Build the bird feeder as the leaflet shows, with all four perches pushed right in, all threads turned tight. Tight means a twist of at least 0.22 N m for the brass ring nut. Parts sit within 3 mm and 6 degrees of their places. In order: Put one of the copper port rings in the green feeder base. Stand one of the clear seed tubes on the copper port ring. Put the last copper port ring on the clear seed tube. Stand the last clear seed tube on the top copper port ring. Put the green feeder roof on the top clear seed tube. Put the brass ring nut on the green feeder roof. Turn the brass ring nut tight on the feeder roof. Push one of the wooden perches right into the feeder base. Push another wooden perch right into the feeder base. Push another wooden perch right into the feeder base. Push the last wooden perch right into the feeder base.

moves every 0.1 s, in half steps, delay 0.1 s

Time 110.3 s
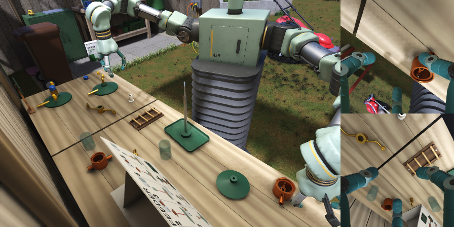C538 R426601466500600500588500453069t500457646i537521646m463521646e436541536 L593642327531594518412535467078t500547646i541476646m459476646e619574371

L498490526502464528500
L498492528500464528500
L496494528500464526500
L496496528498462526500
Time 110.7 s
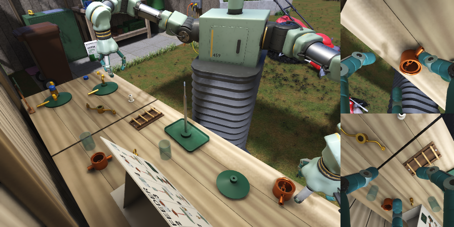C538 R426601466500600500588500453069t500457646i537521646m463521646e436541536 L591641331511597523416522450078t500547646i541476646m459476646e630576372

L496496528498462526500
L496498528496462528500
L496500528494464528500
L496502528492464526500
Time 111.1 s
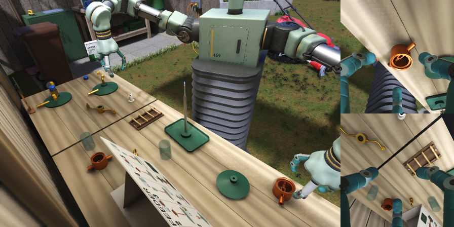C538 R426601466500600500588500453069t500457646i537521646m463521646e436541536 L590641336491597522427509432078t500547646i541476646m459476646e642580376

L496504528490464526500
L496506528490464524500
L496508528488464524500
L496510526488462524500
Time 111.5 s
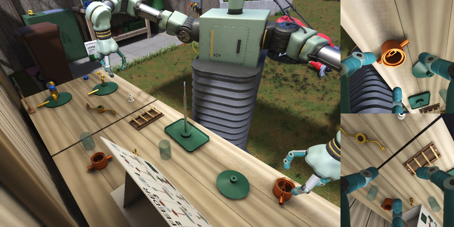C538 R426601466500600500588500453069t500457646i537521646m463521646e436541536 L588642340473596513443495418078t500547646i541476646m459476646e655586382

L498516522486462524500
L500518518486464522500
L500512512490476516500
hold
